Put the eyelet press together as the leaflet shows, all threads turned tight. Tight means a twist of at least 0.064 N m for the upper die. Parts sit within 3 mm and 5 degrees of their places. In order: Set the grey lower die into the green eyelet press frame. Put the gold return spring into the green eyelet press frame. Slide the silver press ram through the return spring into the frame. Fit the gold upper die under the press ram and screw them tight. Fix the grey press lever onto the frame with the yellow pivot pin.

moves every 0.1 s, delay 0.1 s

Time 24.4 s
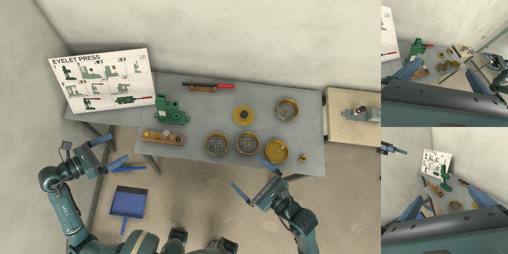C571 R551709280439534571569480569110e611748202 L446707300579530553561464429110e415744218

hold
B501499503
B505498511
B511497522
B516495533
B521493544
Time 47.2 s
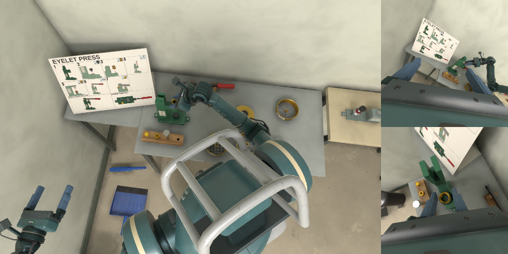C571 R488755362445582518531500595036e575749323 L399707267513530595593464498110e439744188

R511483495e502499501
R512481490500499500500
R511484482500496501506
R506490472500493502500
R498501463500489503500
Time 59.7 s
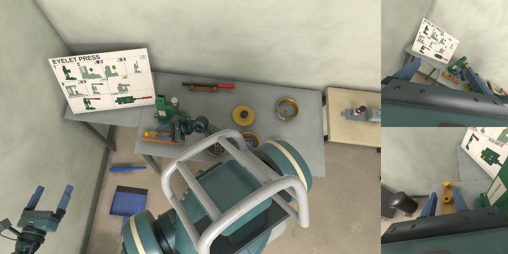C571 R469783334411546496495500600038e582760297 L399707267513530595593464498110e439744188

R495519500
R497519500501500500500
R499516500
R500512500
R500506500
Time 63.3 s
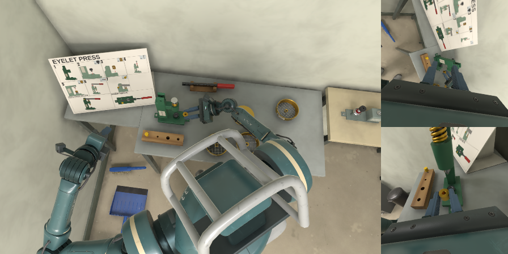C571 R501781358411545497496500600023e602753306 L433714313509574567542436565035e404717220

R485499507 L535509534482479488500e512493575
R479499501 L536509532482478489500e511478564
R480499498 L537510530482477490500e513470558
R486500499 L538512529483477492500e517469553
R494500500 L538513528483477493500e523471550
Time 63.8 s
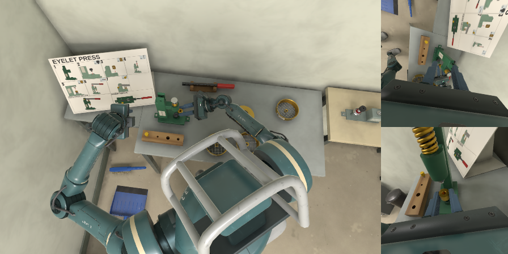C571 R494780361411545497496500600023e596753309 L451720331506590542499458591035e410711258

L538513528484476494500e529475547
L539513527484475496500e537480546
L540513527484475497500
L541514529486477498500
L540516529489481499500
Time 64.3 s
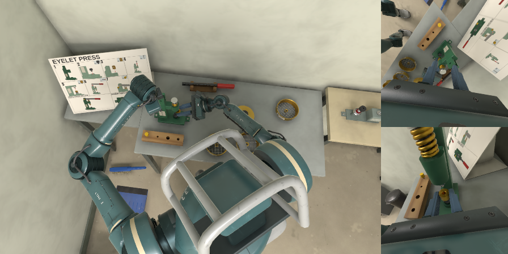C571 R492780361411545497497500600023e594754310 L471727346502599514454488588035e428698284

L537517527492486500500
L531518523495491500500
L522521517498496500500
L513522510500498500500
L506521505
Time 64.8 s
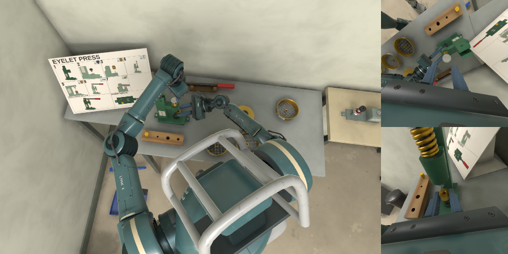C571 R492780361411545497496500600023e594754310 L489736360500600500435500576035e452696297

L501515502
hold
hold
L500500499
hold
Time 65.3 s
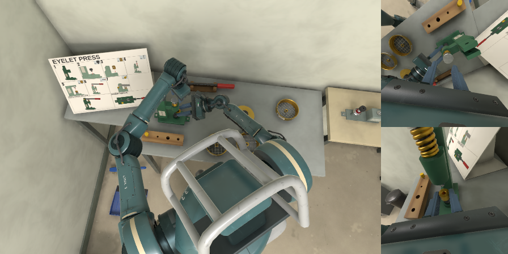C571 R492780361411545497496500600023e594754310 L490743361500600500434500575035e454699297

hold
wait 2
R496499500 L495505500
R492498500 L490509499499500499500
R492497500 L490513499
R495496500501500501500 L494514499
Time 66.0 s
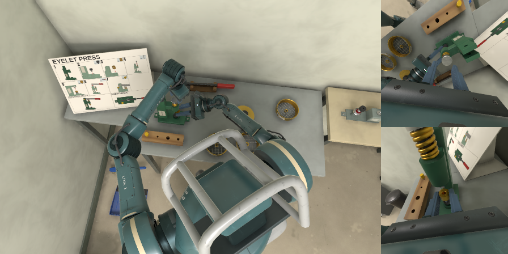C571 R491780361411545497496500600023e593754310 L488745361500600500434500575035e453700297

R498497500 L498514500
L500512500
L500508500
hold
hold
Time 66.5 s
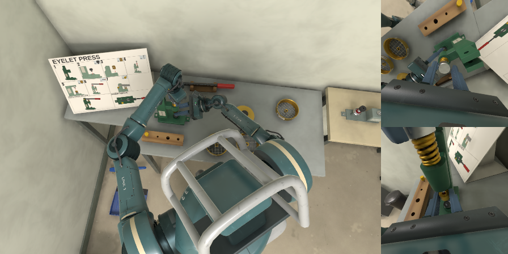C571 R489779361410544497496499600023e592754310 L487751361501600499434501575035e452704296

hold
R500498500
R500495500500500499500
R500494501
R500494500
R500495500
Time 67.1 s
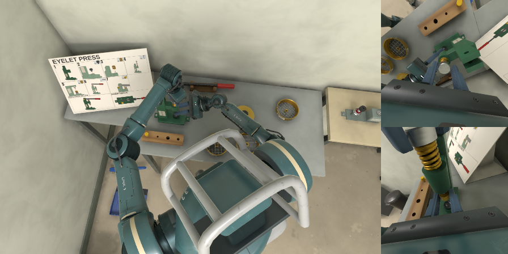C571 R489777361411545497497499600023e593753311 L486751360500600499434501575035e452704296

R500495500
R500495500
hold
hold
hold
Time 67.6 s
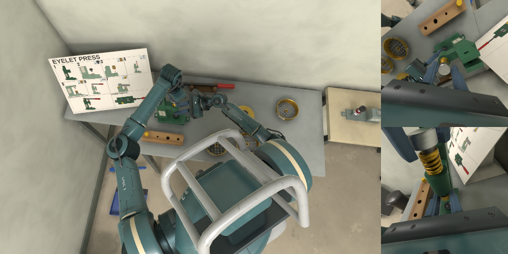C571 R489775361411545497496499600023e593753312 L486751361500600499434501575035e452704296

L500500500500521500489
L500500500500543500500
L500500500500553500500
L499500500500555500500
L499501500500556500500
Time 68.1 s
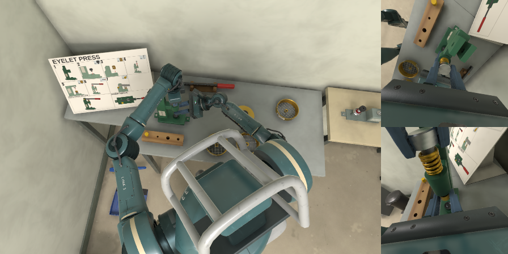C571 R489775361411545497497499600023e593753312 L487751360500600499489501599027e451702296

L499500500501557500496
L499500500501556500500
L500501500500555500500
L500501501500556500500e501500500
L500500501500556500500
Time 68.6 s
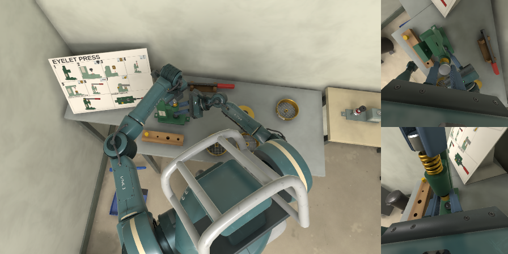C571 R489775361411545497497499600023e593753312 L487751360500600499580500559027e450699296

L500500501500557500500
L500501501500557499500
L500501500501557499500
L500501500501556499500
L500501500500557500500
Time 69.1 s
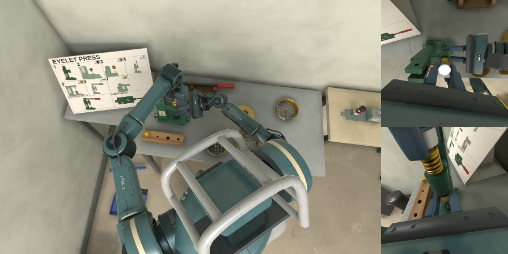C571 R489775361411545497496499600023e593753312 L486751360500600499592499460027e450698296

L501501500500557500500
L501501500500556499500
L501501500500556499500
L500501500500557499500
L501501500500556500500
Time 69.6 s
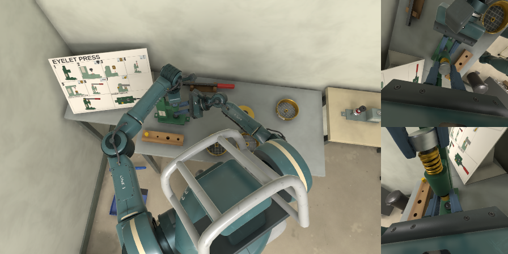C571 R489775361411545497497499600023e593753312 L486751361500600500511499401027e449696296

L501501500500556500500
L501501499500556500500
L500501499500557499500
L500501499499557499500
L500501500499557500500e502501500
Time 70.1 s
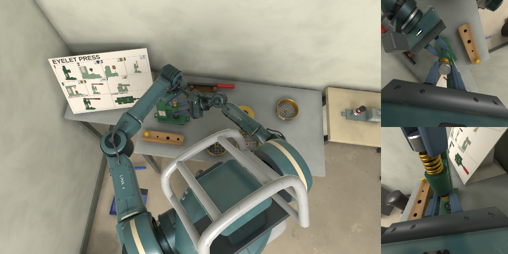C571 R489775361411545497496499600023e593753312 L486751361501600500419500441027e449694296

L501501500500556500500
L500501499500555500500
L500501499500549500500
L500501499500530499500
hold
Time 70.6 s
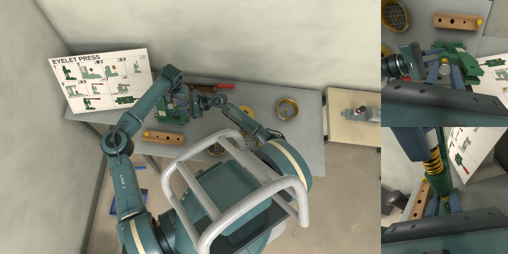C571 R489775361411545497496499600023e593753312 L486751361500600499405500531027e449693297

L500501500500502500500
hold
hold
L500501499500477500510
L500501499500454500506
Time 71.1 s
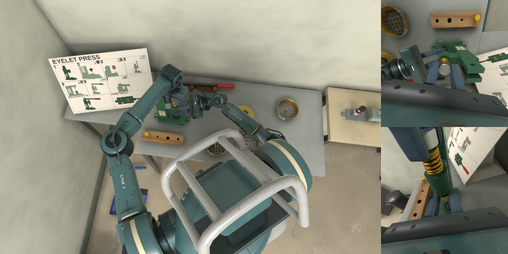C571 R489775361411545497496499600023e593753312 L486751361500600499405500532028e449693297

L500499500500444500500
L500499501500444500500
L500500501500444501500
L500500500499445500500
L500499500500444500500
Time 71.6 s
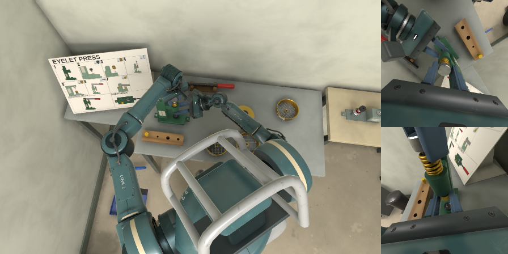C571 R489775361411545497496499600023e593753312 L486751361500600499423500436033e449694297

L500500500500443500500e500506499
L500500500500444500500
L500500500500444501500
L500499500500444501500
L500500500500443500500
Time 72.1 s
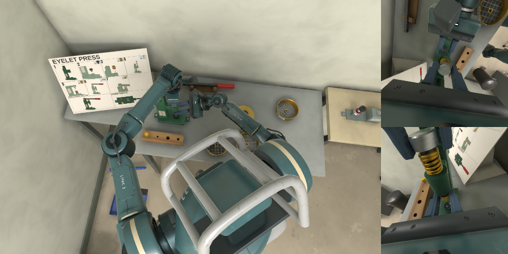C571 R489775361411545497496499600023e593753312 L486751361500600499517499401033e450696296

L500500500500444500500
L500500499500444500500
L500499499500443500500
L500499500500444501500
L500499500500444501500
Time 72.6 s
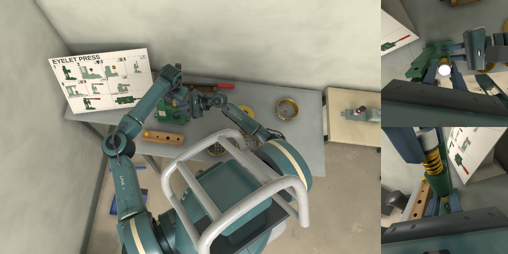C571 R489775361411545497496499600023e593753312 L486751360501600499594499466033e449697296

L500500500500444500500
L500500500500444500500
L500500500500443500500e503507501
L500500500500443500500
L500500500500444500500
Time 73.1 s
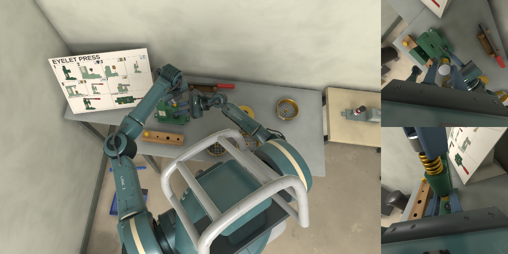C571 R489775361411545497496499600023e593753312 L486751360500600499577500564033e450699296

L500499500499444500500
L500500500499452500492
L500500500500491501500
L500500500500533500500
L500500500500553500495
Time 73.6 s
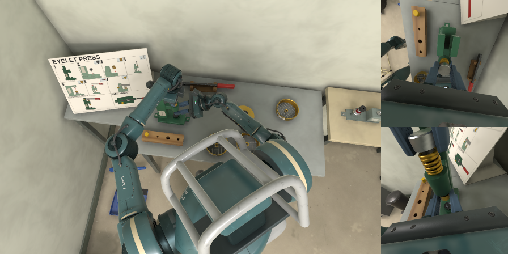C571 R489775361411545497496499600023e593753312 L486751360500600499530501595028e451701296

L500500500500557500500
L500500500500556499500
L500500500500556499500
L500500500501556500500
L500500499501556500500
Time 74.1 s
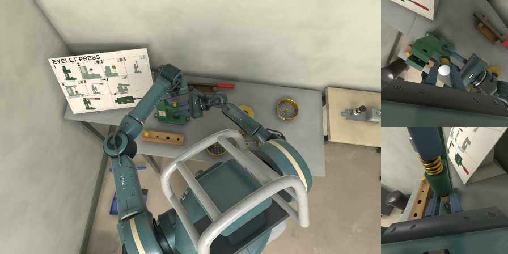C571 R489775361411545497497499600023e593753312 L486751361500600499597500522027e450698296

L500500499500556499500
L500500500500556499500
L500500500500557500500e500499500
L500500500500557500500
L500500499500557500500
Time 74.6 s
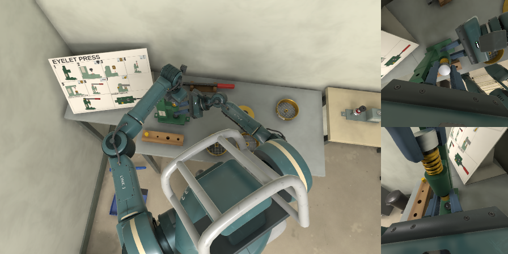C571 R489775361411545497496499600023e593753312 L486751361500600500568500427027e450697296

L500500500500557500500
L500500500499556499500
L500500500499556500500
L500500500500557500500
L500500499500556500500
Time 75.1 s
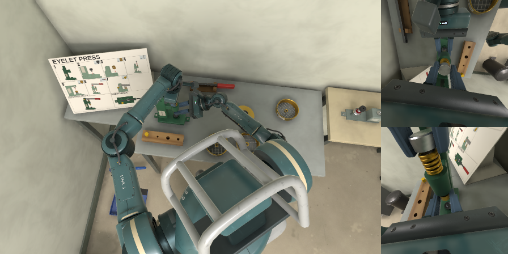C571 R489775361411545497496499600023e593753312 L487751361500600499471499404027e450695297

L499500500500556499500
L500500500500556500500
L500500500500556500500
L500500500500556500500
L500501500500556500500e501503500
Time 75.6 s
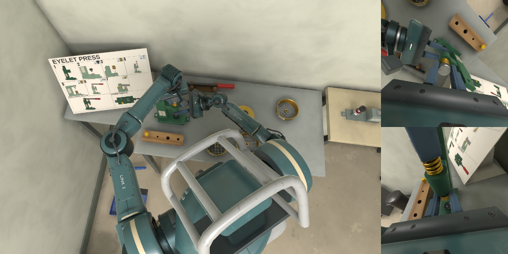C571 R489775361411545497497499600023e593753312 L486751361500600499402500478027e449693297

L500500500500552500500
L500501500500533500500
L500500500500512500500
L500500500
hold
